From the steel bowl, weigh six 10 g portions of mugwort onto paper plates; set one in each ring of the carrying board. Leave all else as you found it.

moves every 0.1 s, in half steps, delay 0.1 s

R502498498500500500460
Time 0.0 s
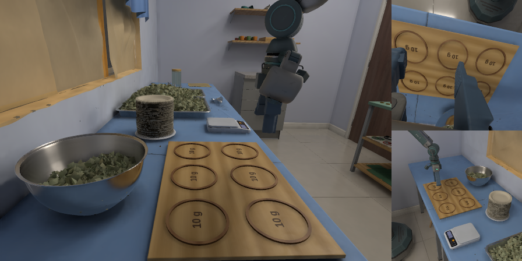C520 R547543387500600500494500400090e612415355

R502494498500510502460
R502488500502524504460
R502482502503534506460
R500480502503538506460
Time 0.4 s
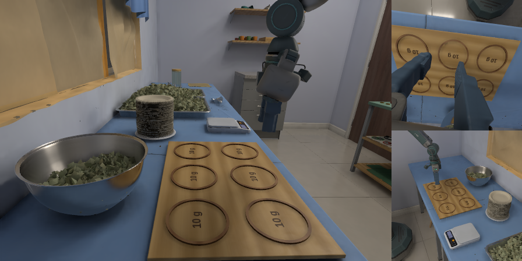C520 R547542387498600501484501401050e612415354

R500482502502538508460
R502482501502538508460
R503482503503538508471
R502482504500538506500
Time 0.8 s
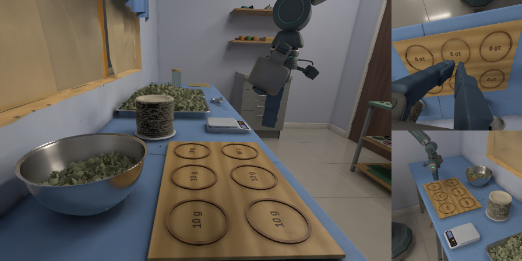C520 R547538388494600503458500409002e615412353

R501482502499538507500
R503482501500538507500
R503482500500538507500
R503482500501538507500
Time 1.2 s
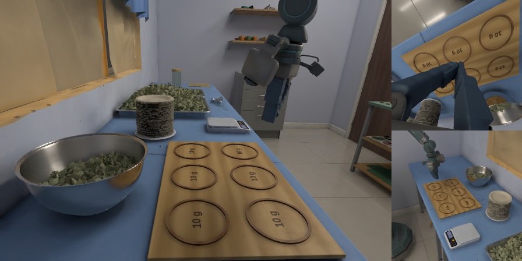C520 R547535388490599505436498423000e617409352

R503482503500538508500
R504482501499538510500
R503482503498538509500
R502480501499538509500
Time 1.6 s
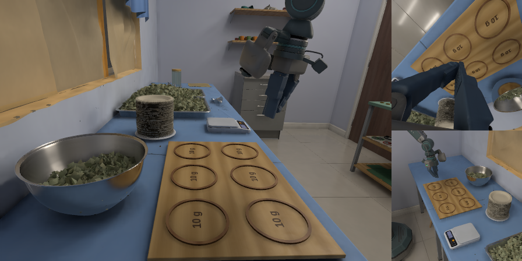C520 R547532389486599508418492443000e620407351

R503482502498536508500
R504482500497536510500
R504482501496538509500
R504480501497538510500
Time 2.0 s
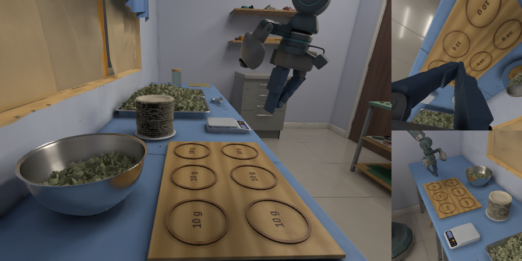C520 R547529390482598510407486466000e623404350

R504482501496538509500
R504482501496536510500
R504482500495536510500
R504482500496536510500
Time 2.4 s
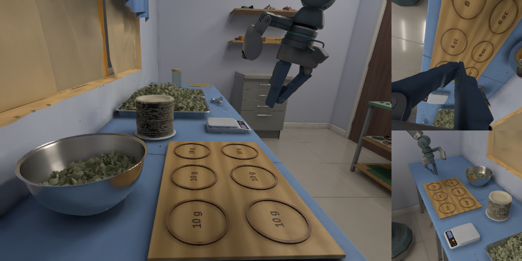C520 R548526390478597512403479492000e626402349

R504482500495538510500
R504480499495538511500
R504480501494536511500
R504482501493536512500
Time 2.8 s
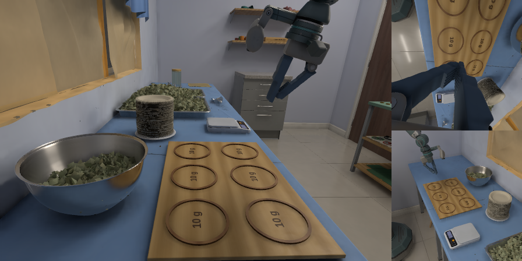C520 R548523391475596514406472518000e629400348

R504482501493536511500
R504480500494536511500
R504486500496526509500
R503492498496514505500
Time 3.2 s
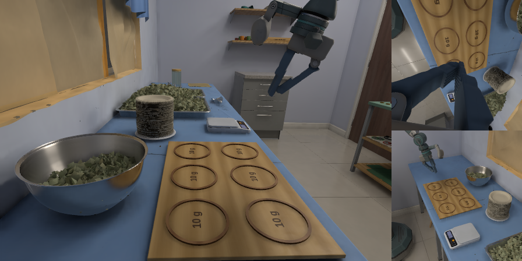C520 R549520391471594516416466542000e632398346

R502496499
R502496499500500500500
hold
E503500
E520502
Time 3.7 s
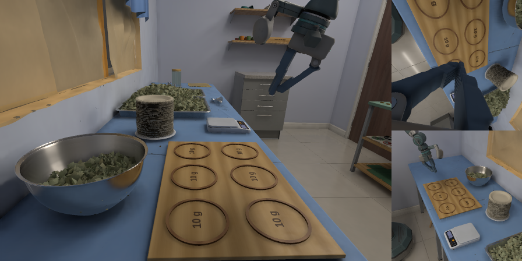C520 R549519391470594516418466545000e632397346

E547504
E569506
E572506
E553505
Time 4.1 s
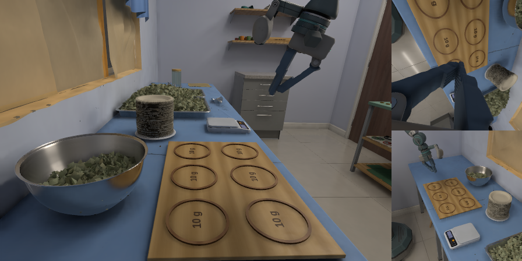C520 R549519391470594516418466545000e632397346

hold
hold
hold
hold
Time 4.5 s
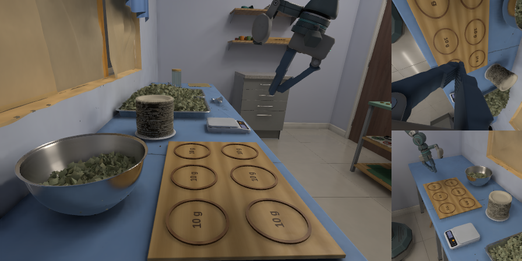C520 R549519391470594516418466545000e632397346

hold
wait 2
B503495501
B507486503
B513475506
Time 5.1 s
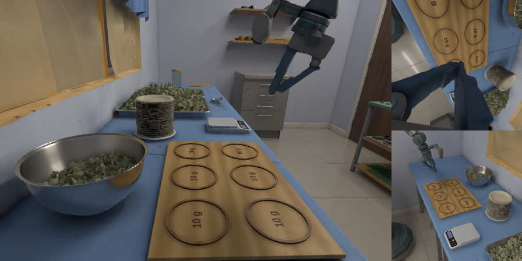C520 R548519392470594516418466545000e632397347

B519465508
B524456509
B528449511
B531443513
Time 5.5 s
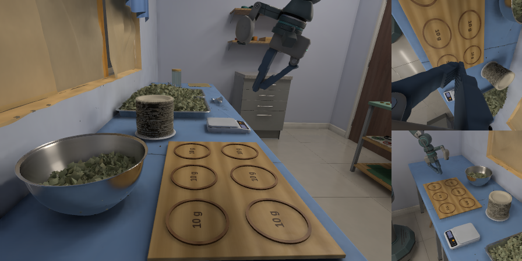C520 R540519404470594516417466543000e625398359

B534439514
B535437514
B535436514
B534438513
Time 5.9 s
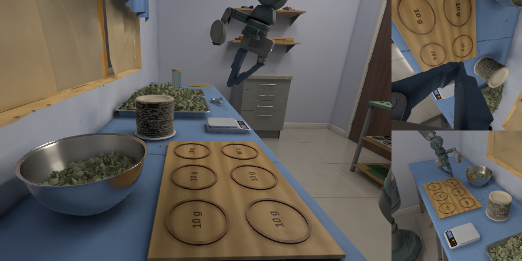C520 R524519424469594514415466540000e612398381

B532441513
B529447512
R502496495 B525453510
B521462508
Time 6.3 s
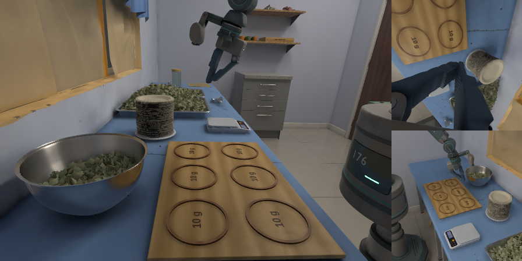C520 R510519442469594513414466537000e599397402

B516471506
B510482504
hold
hold
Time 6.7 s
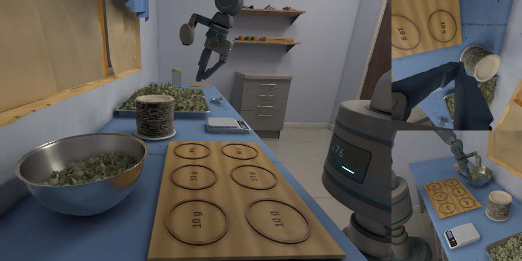C520 R503519450469594513413466536000e592397413

hold
hold
hold
hold
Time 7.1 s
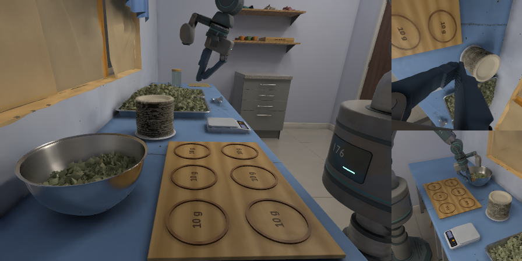C520 R503519449468594513413466536000e591397414

hold
R496498500
R461508505498498494500
R423518513494498490500
R397526517493498488500
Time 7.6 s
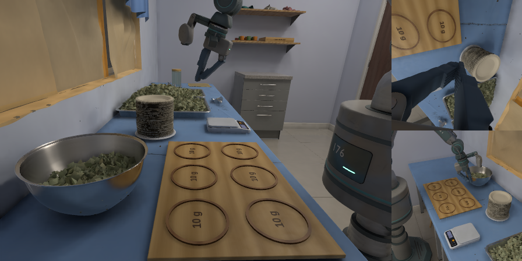C520 R501520450469594512413467536000e589399414

R395526517494498490500
R398522514495496493500
R397520511496496495500
R395522511496498495500
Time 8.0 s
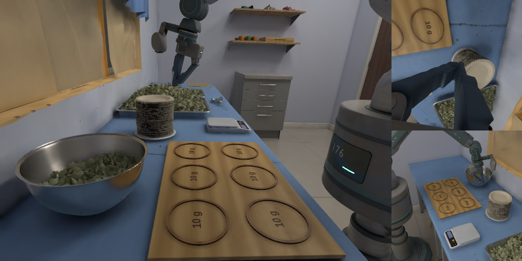C520 R479525453478597507409476535000e571414420

R394524509497498497500
R394524508498496501500
R400520506500496504500
R436512505500498504500
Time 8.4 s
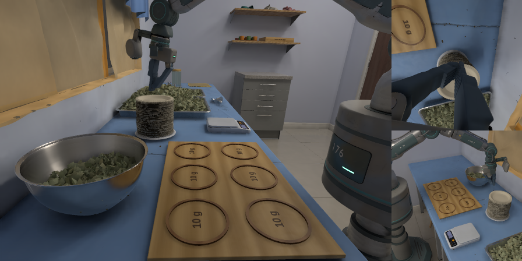C520 R458530455481598504408481534000e555435424

R475502501
hold
hold
hold
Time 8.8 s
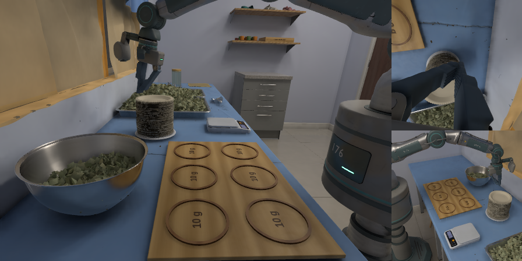C520 R449532456480598504408480533000e550446425

hold
hold
R503494497
R505494496
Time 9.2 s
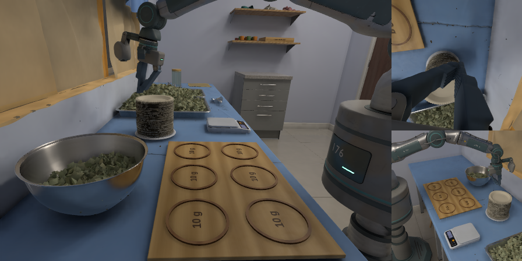C520 R449532456479598504408479533000e550446425

hold
hold
hold
R514506533
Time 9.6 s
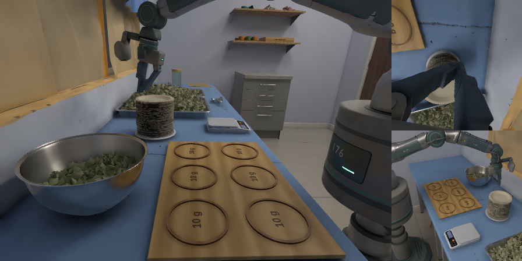C520 R449532456479598504408479533000e551445424

R526518565
R532528578
R527530556
R516532528
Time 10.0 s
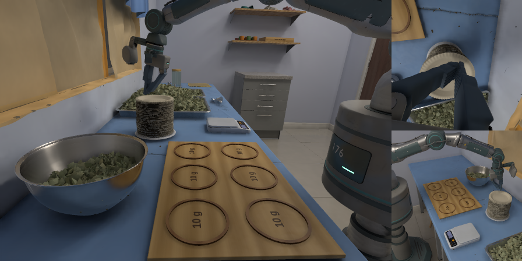C520 R453536468479598503408479533000e552447430

R507532508
R504526499
R504516499
hold
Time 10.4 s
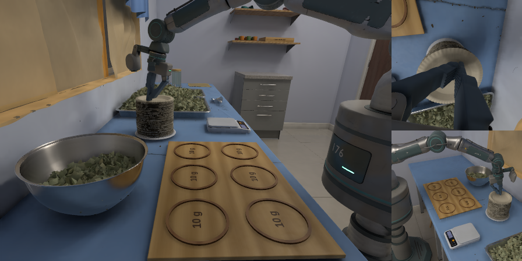C520 R455543470479598504408479533000e552450432

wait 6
R503496497
hold
hold
hold
R504500499
R504502499
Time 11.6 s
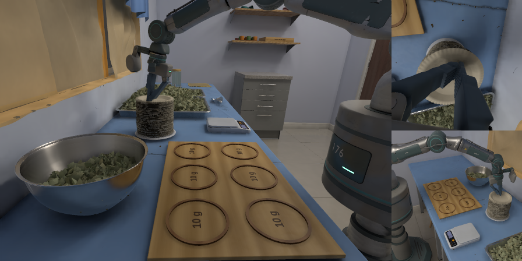C520 R455543470479598504408479533000e552450432

hold
hold
hold
R501476497
R499458492
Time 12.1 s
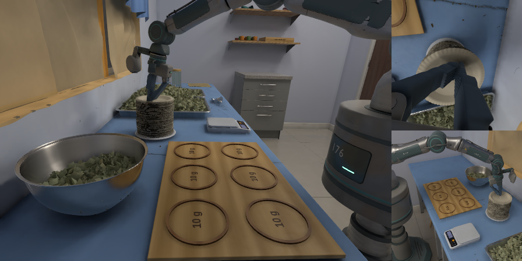C520 R455544470479598504408479533000e552450432

R490456467
R484474438
R476492422
R477502425
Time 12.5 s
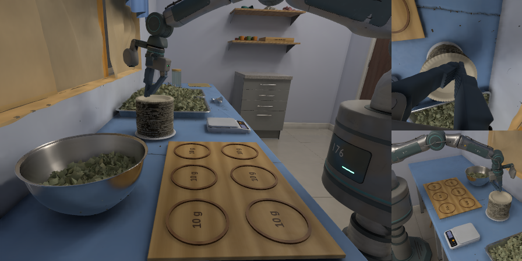C520 R453538465479598504408479533000e551447429

R487516452
R496522478
R502516495
hold
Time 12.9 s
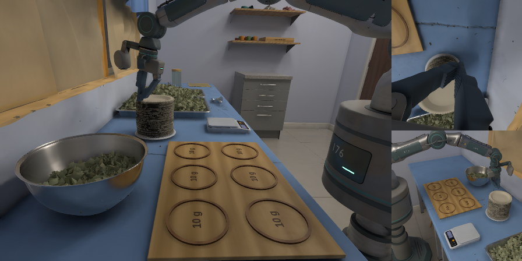C520 R449540454480598504408479533000e549448424

hold
R507498508
R511498517
R514496527
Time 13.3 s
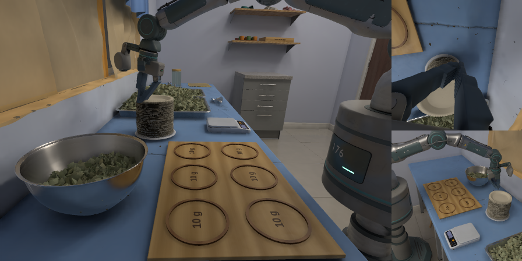C520 R449541455479598504408479533000e549448424

R512494528
R511494519
hold
hold
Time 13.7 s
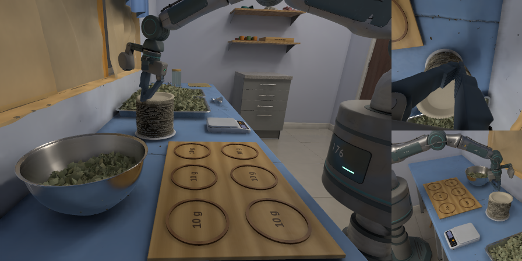C520 R451541460479598504408479533000e550448427

hold
hold
R504496505
R506496511
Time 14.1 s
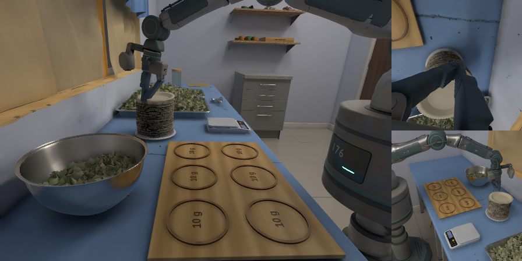C520 R451541460479598504408479533000e550448427

hold
R505498502
hold
hold
hold
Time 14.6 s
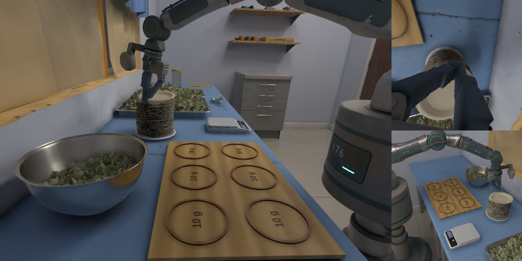C520 R452541462479598504408479533000e551448428

R502496493
R500490489
R500474489
R500460494
R501466497
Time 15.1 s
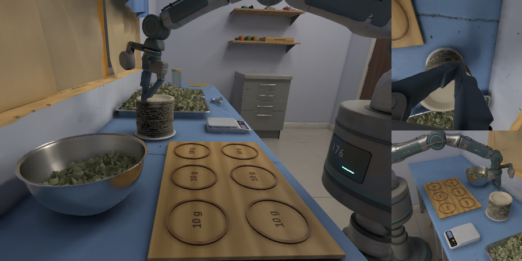C520 R451539461479598504408479533000e551448427

R504484499
hold
hold
hold
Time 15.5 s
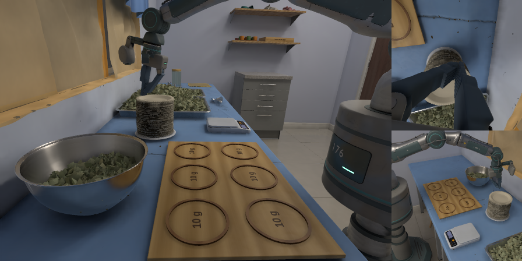C520 R451536461479598504408479533000e551446427

R494508479
R489520464500502500500
R490528467
R497524486
R504512499
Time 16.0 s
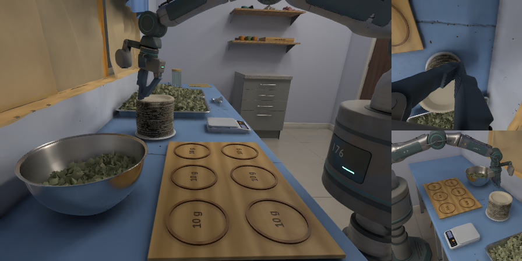C520 R449539456480598504408480534000e549448425

R504504499
hold
hold
R507498506
